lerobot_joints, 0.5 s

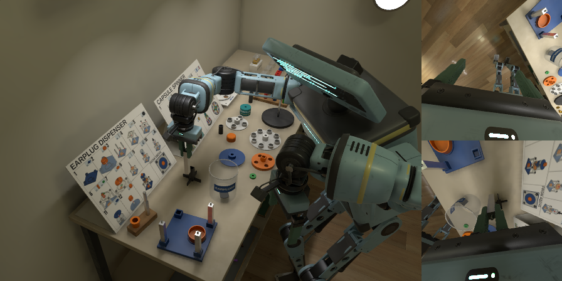R joints 117 31 -79 86 -89 102 1, 558 -170 208, -1 0 -100, 80 -60 -1, 15. L joints 10 134 36 113 134 -84 41, 398 291 356, 0 -1 -100, 0 -100 1, 110. Torso joints 412. Base. Camera 700 780 1048, -18 -75 -63, -97 23 1
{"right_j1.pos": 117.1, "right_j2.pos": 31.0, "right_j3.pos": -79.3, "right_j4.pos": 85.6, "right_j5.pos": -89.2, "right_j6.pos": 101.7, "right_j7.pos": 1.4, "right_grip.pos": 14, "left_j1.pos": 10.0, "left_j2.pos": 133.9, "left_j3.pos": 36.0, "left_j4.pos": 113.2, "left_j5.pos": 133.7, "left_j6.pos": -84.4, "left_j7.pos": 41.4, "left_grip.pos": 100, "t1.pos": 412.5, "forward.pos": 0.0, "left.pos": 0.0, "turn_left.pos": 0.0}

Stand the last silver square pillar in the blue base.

{"right_j1.pos": 117.3, "right_j2.pos": 12.3, "right_j3.pos": -81.3, "right_j4.pos": 63.9, "right_j5.pos": -92.7, "right_j6.pos": 99.0, "right_j7.pos": -4.8, "right_grip.pos": 6, "left_j1.pos": 10.0, "left_j2.pos": 133.9, "left_j3.pos": 36.0, "left_j4.pos": 113.2, "left_j5.pos": 133.8, "left_j6.pos": -84.4, "left_j7.pos": 41.4, "left_grip.pos": 100, "t1.pos": 412.5, "forward.pos": -0.1, "left.pos": -0.1, "turn_left.pos": 0.0}
